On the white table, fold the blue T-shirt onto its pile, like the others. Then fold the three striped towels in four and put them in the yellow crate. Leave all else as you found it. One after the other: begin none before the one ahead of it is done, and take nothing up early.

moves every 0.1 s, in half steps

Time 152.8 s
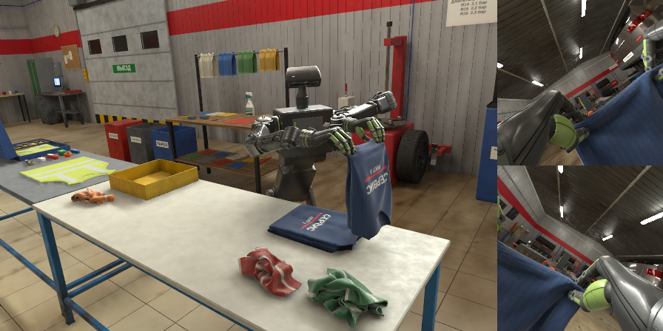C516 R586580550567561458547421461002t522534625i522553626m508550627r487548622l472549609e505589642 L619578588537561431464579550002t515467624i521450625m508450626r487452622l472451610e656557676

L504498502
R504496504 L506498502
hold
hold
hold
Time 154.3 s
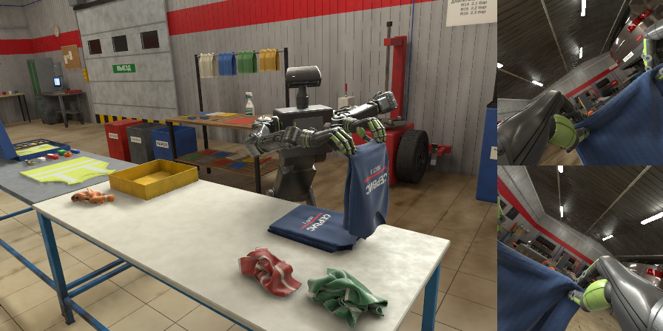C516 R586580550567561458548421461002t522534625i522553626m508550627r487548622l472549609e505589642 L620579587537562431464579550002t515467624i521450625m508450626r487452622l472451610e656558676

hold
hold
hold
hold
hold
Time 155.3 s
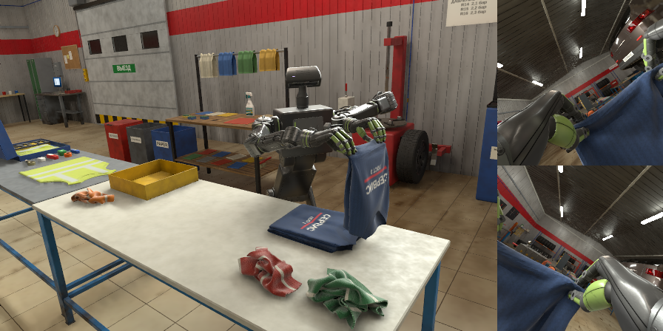C516 R586580550567561458548421461002t522534625i522553626m508550627r487548622l472549609e505589642 L620579587537562431464579550002t515467624i521450625m508450626r487452622l472451610e656558676

hold
hold
hold
hold
hold
hold
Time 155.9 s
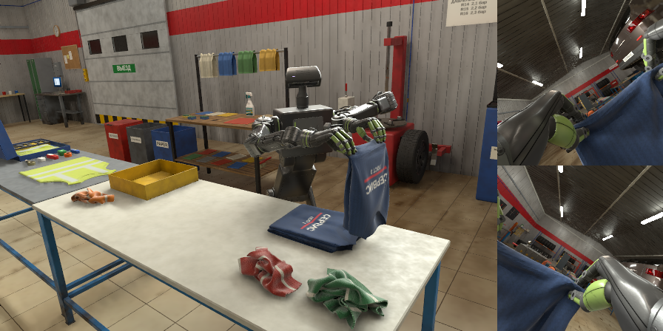C516 R586580550567561458548421461002t522534625i522553626m508550627r487548622l472549609e505589642 L620579587537562431464579550002t515467624i521450625m508450626r487452622l472451610e656558676

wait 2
R500498506 L500498504
R498506506 L500506506
R498514506 L498514506
R498516506502500500500 L498518504
R498518506 L496518506502500502500
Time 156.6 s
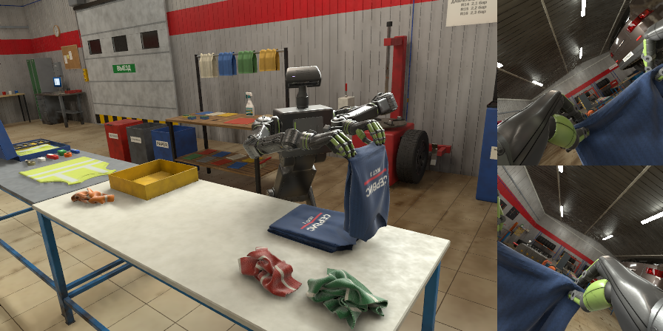C516 R586583551567562458547422460002t522534625i522553626m508550627r487548622l472549609e504591642 L619582588537561431464579550002t515467624i521450625m508450626r487452622l472451610e656559676

R496518506500500502500 L498518506
R496516508500500502500 L496516506
R491516512e484504503 L491516512
R485518517e474506505 L485516519
R479514521500500500500e470512508 L483516519502500500500
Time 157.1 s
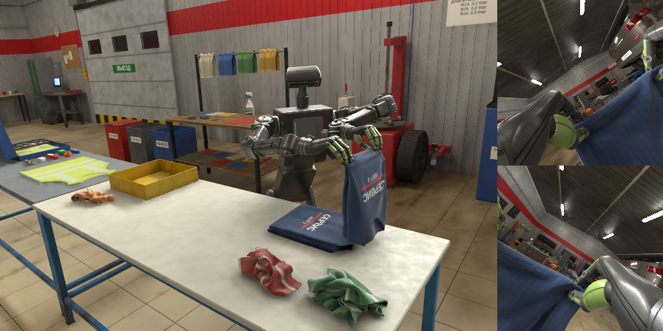C516 R584589553566562458548422460002t522534625i522553626m508550627r487548622l472549609e499593643 L617587590537562431463578551002t515467624i521450625m508450626r487452622l472451610e655561674

R481516521502500502500e476514507 L481516519
R481516521 L481516519
R483516521 L483516519500500502500
R483516519 L483516521
R483516519 L481516521
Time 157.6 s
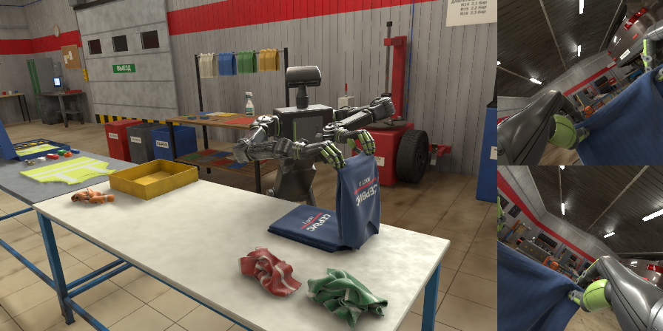C516 R578594557565563459549423459002t522534625i522553626m508550627r487548622l472549609e491597646 L611592594536564432462577552002t516467624i521450625m509450626r487452622l472451610e653564672

R481518521500500502500 L481520521502500500500
R479524523 L479524521
R479528523502500502500 L479526521502502502500
R479526521 L481528521
R481526521502498502500 L481526523502502502500
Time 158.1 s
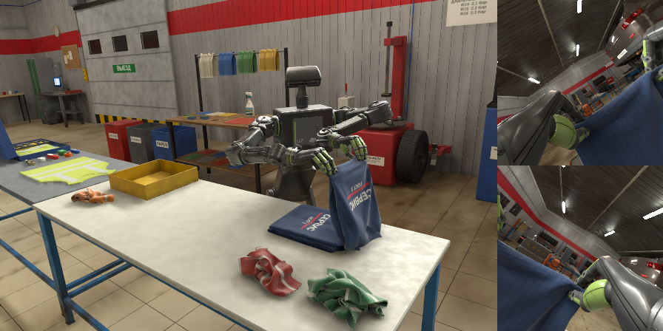C516 R572601562564565459550424458002t522534625i522553626m508550627r487548622l472549609e483601650 L605599599535565432462576553002t516467624i521450625m509450626r487452622l472451610e649568670

R481526523 L481528523e486512493
R479526523500500502500 L481526521e480512491
R479526521500500502500 L479526521502502502500e482516491
R479524521 L479526523e486516493
R479528521502500502500 L479528523
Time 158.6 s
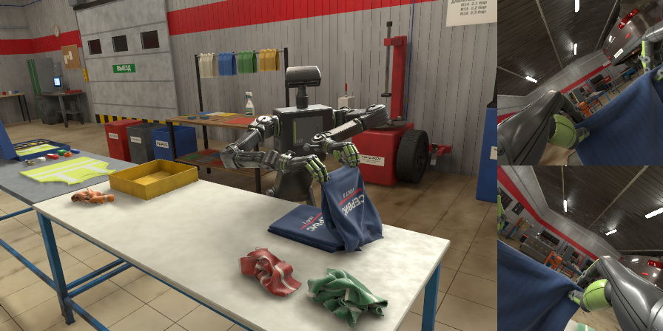C516 R566609568564566460551425458002t522534625i522553626m508550627r487548622l472549609e476605655 L599607604533566433462575555002t516467624i521450625m509450626r487452622l472451610e645571668

R479528523 L479528523502502502500
R479526523502500502500 L479528523
R479528523 L477528523502502502500
R479526523500500502500e481508517 L477528523502502502500
R477526523502500502500 L479528523502502502500
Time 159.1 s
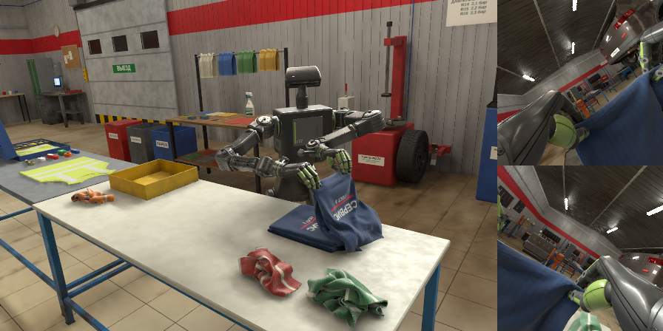C516 R559617573563568461552427456002t522534625i522553626m508550627r487548622l472549609e469609660 L593616610531568434462573557002t516467624i521450625m509450626r487452622l472451610e640577666

R477526523502500502500 L477528523
R479528523502498504500 L479528523502502500500e472506495
R479528521 L479528523504502502500e466492496
R479528523 L479526523e464488496
R479524521502500502500 L481524521502502502500e464488498
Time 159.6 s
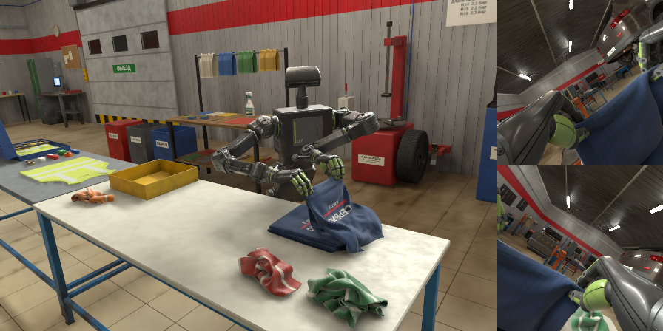C516 R553626579562569462553428455002t522534625i522553626m508550627r487548622l472549609e464612667 L586624616529570435462571559002t516467624i521450625m509450626r487452622l472451610e632578664

R489516515 L489516513
R498502506
hold
hold
L502498504
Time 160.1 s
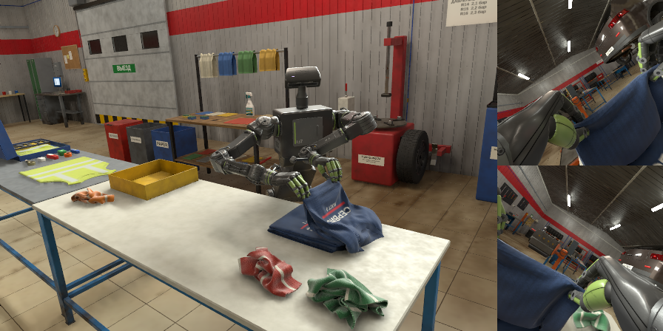C516 R551628580561570463554429455002t522534625i522553626m508550627r487548622l472549609e463613668 L584627617528570435463571560002t516467624i521450625m509450626r487452622l472451610e630578664

L500498504
L498498504
L498498506
hold
hold
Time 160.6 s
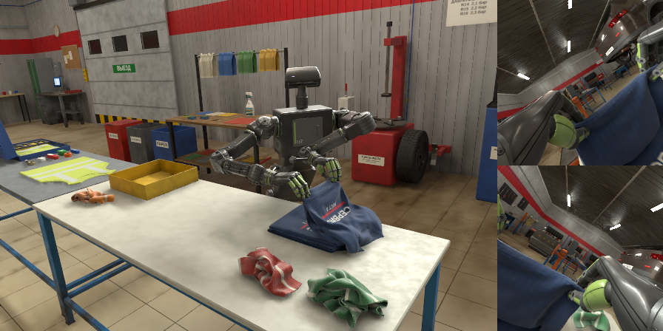C516 R551628580561570463554429455002t522534625i522553626m508550627r487548622l472549609e463613668 L584627617528570435463571560002t516467624i521450625m509450626r487452622l472451610e629578664

hold
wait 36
R493508510500500502500 L493510510502500502500e484498499
R485520519502500504500 L483520517502502502500e474502497
R479524521502500504500 L479524521502504502500e476510497
R479524521502500504500 L481526521504504502500e478510499
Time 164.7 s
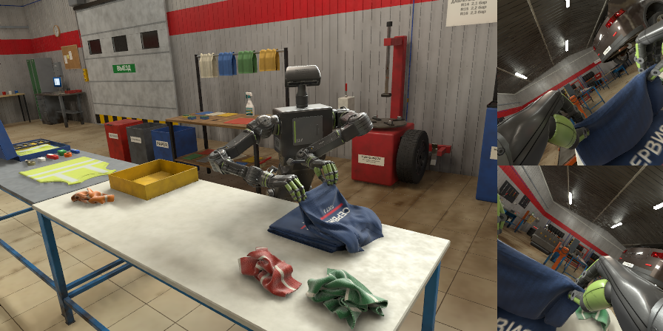C516 R547633584559572464556431453002t522534625i522553626m508550627r487548622l472549609e461613671 L580632621526572436463569562002t516467624i521450625m509450626r487452622l472451610e625578664

R481524521502500504500 L481524521504502504500e478512499
R481524519502500504500 L481522521504502504500e480512499
R483522519502500504500 L481522519504504502500e476512501
R481524521504500504500 L481526521504504502500e478514499
R479524521 L481524523504502502500e482516499
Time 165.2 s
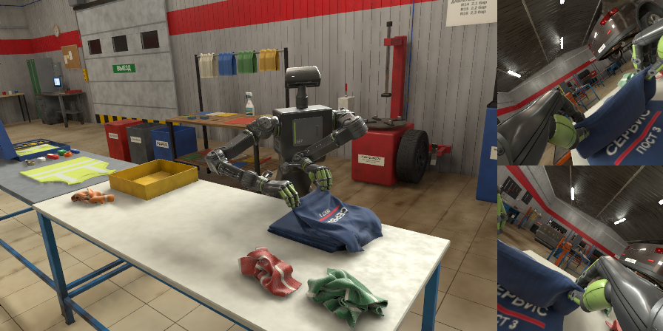C516 R541640589557575466558434451002t522534625i522553626m508550627r487547622l472549609e457614676 L574639626523575438463566566002t516467624i521450625m509450626r487452622l472451610e620582664

R481518517502500504500 L481520519504502504500e482514501
R483532521 L481530521506504504500e480522501
R479522519502500504500 L481524521504504502500e480518501
R479520521502500504500 L479522523504504502500e478518503
R479526523504500504500e494506508 L477526523504504502500e478524503
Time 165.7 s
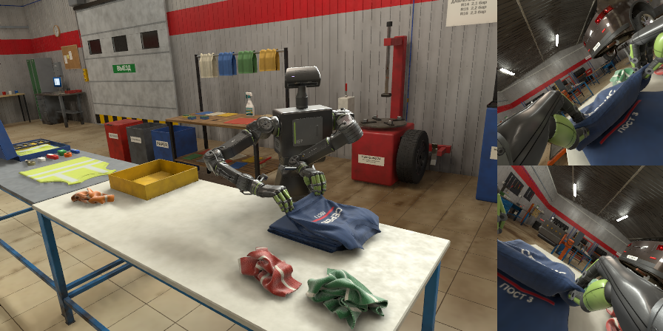C516 R535648594554578468560438450002t522534625i522553626m508550627r487547622l472549609e453615681 L568647631519578441464562570002t516467624i521450625m509450626r487452622l472451610e614587664

R477526523504500504500e491504520 L477526523504504504500e478524503
R477524521502500504500e491502522 L477526523
R477528523502498504500e491502520 L477528523504504502500
R477526521502498504500 L477526523504504502500
R477526521502500504500 L477526523504504502500
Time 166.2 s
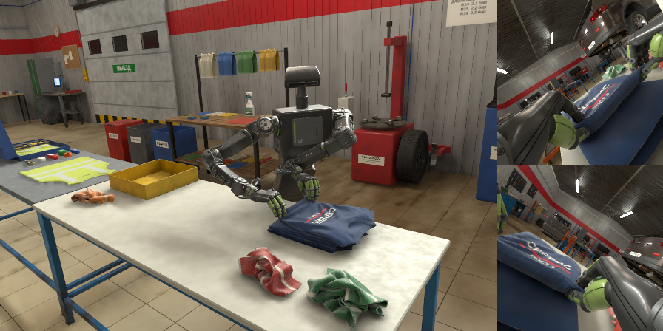C516 R528656599552580471562441448002t522534625i522553626m508550627r487547622l472549609e451615687 L561655637516580443465559573002t516467624i521450626m509450626r487452622l472451610e609593665

R477526523502500504500 L477526523504504504500e484532507
R477526523504500504500 L477526523504504504500e490532506
R479524521 L479524523504504502500e486532509
R489514513502500502500 L487514515
hold
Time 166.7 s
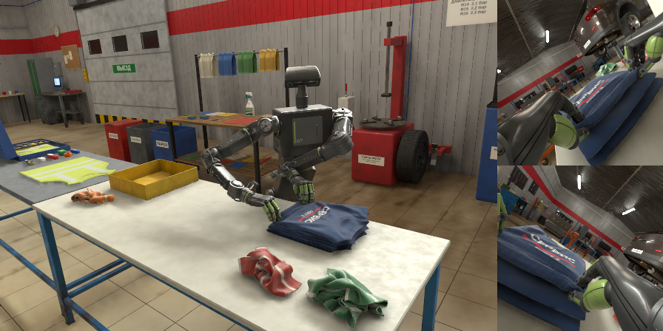C516 R523662604550582472563444447003t522534625i522552626m508550627r487547622l472549609e449615692 L556660641514582444466557575003t516467625i521450626m508450626r487452622l472451610e605600667

R500500502500500502500
hold
hold
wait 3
R498494504e500506504 L498496504502500502500
R494488508e497502510 L496490506e494488498
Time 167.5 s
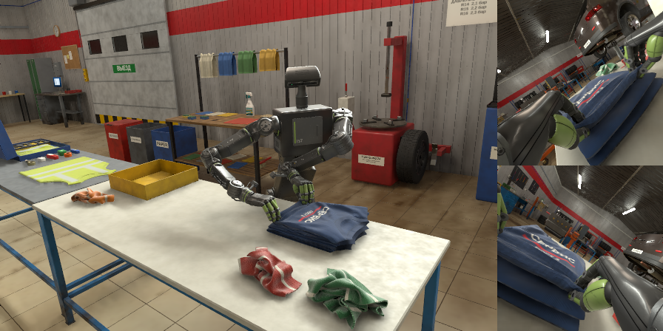C516 R522661604549582472563444447003t522534625i522552626m508550627r487548622l472549609e448616692 L556660641513582445466556575002t516467624i521450626m508450626r487452622l472451610e605600667

R495486510e495496510 L496492506
R495486510e494494508
R496490506
L502496502
hold
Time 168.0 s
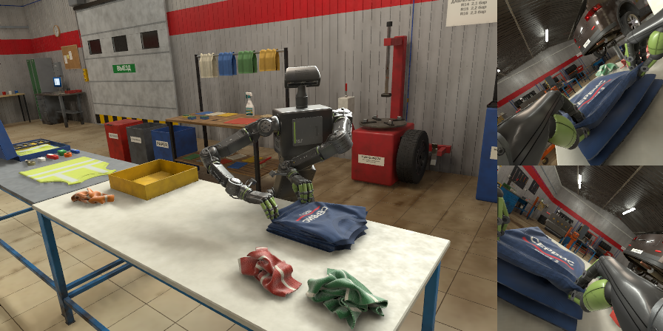C516 R521659606549582472563444447003t522534625i522552626m508550627r487547622l472549609e447615694 L555659642513582445466556576002t516467624i521450626m508450626r488452622l472451610e604599667

hold
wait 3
R502494502t498538482i497478490m497488494r500501500l500501501 L502498502500502500500t503464484i497521490m496510494r499500500l500499500
Rt496522491i499493497m496500497r499508501l497509502 L502494502t501479492i499504498m496499498r499491501l498490501
R500492502t493495499i500513500m496517500r498527502l498523502 L502492502t499504499i500485500m498482500r499481501l498477501
R500490502t493481499i500521499m497528499r499526500l501529500 L502492502t499519500i500471500m501477500r499475500l501471500
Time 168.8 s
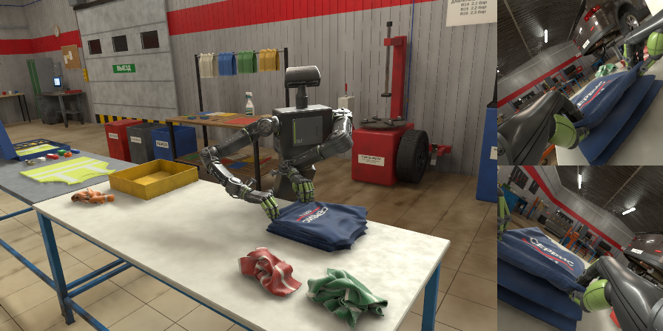C516 R521659605549582472563444447007t520535624i522557627m506556626r486559624l469560611e447614694 L555658642513583445467556576006t516465624i521444626m504443625r486443623l470440611e605598667

R502488502t494476500i499523498m498524499r501517499 L502490502t499523501i499476499m500475500r500478499e494490500
R502488504t498483500i499517499r502508498l502510498 L502488502i499484498m500486499r502488499e492488500
R502488504t500495500i499507500r501506499l501504499 L502488502t500505500i500496499m500494500r502494499l501496499e494490500
R502488502i500501500m500501500 L502490502e496494500
R502488502 L502488500t500499500e496492500
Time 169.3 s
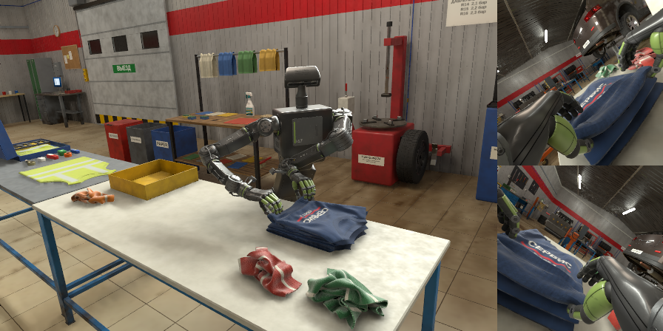C516 R521656606549582472563444447051t515513624i521580625m504580625r487579622l472582609e446612694 L555656642513583445467556576052t515487625i521420625m504420625r488421622l473419609e604596667

R502488502t500501500 L502488502t500499500e496492500
R502488502 L502488502e496492500
R502488502 L500490502e496492500
R502488502 L500490502e496490500
R502488502 L502488502e496490500
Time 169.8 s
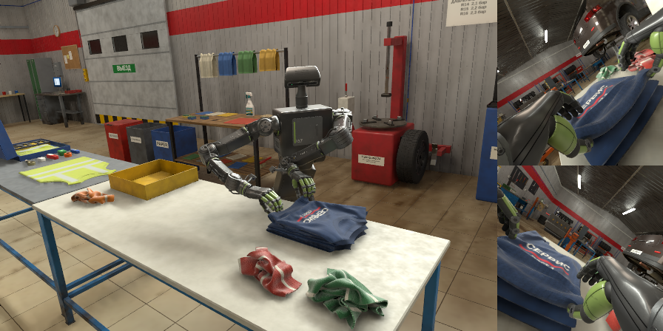C516 R521654605549582472563444447050t515514624i521579625m504580625r487580622l472582609e446610694 L555654641513583445467556576051t515486625i521420625m504420626r488421621l473418609e604593666

R502488504 L502488502e496490500
R500486504 L502486502e496488500
R500482502 L502482502e496486500
R504478500502500500500 L502476502502500502500e506484498
R508472496506502508500 L508472502508500504500e522492495
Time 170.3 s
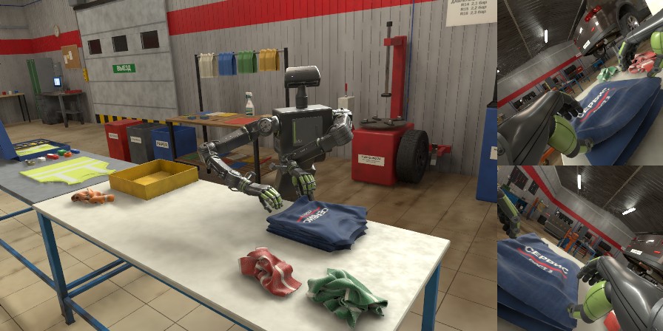C516 R521650605549583473563444446050t515514624i521579625m504580625r487580622l472582609e445608694 L555649641512583446466555576051t515486625i521420625m504420626r488421621l473418609e605589666

R509468490511504513500 L514470497514500507500e546498490
R511468487515506515500 L518470493518498509500e552508491
R511468487515508515500 L518468493520500509500e556512493
R509466486513508515500 L518468495520500509500e554512495
R511474487515506515500 L518474495518500509500e550516497
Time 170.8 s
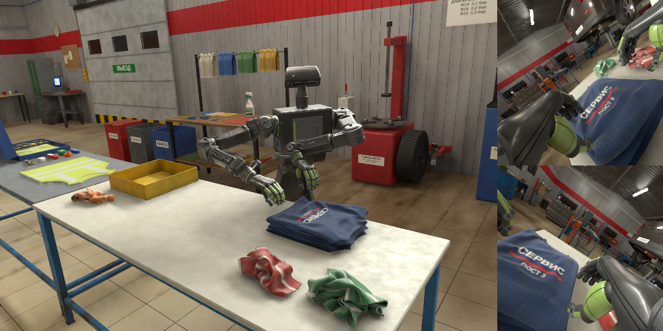C516 R523643602536591481568461438050t515514624i521579625m504580625r487580622l472582609e446601687 L559642640506592461463538585051t515486625i521420625m504420626r488421621l473418609e619591664

R511466485515506515500 L518470493518500509500e540506500
R511470487515506515500 L516472495518500507500
R508480494508504510500 L512482497510500505500
L504492502502500502500
hold
